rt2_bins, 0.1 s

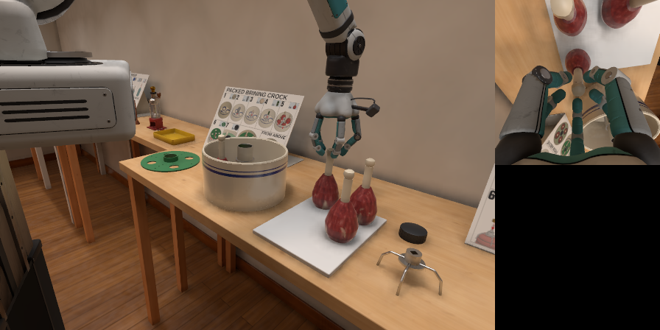R 637 144 1038, 0 0 -100, -77 63 0, 40, tips 0 -27 147, 26 -9 147, 17 23 147, -17 23 147, -27 -9 147. Base. Camera 170 -446 1269, 34 87 -36, 93 -36 2

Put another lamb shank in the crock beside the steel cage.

0 128 128 124 128 128 128 224 128 131 128 125 129 128 126 126 128 129 126 128 131 129 128 128 128 128
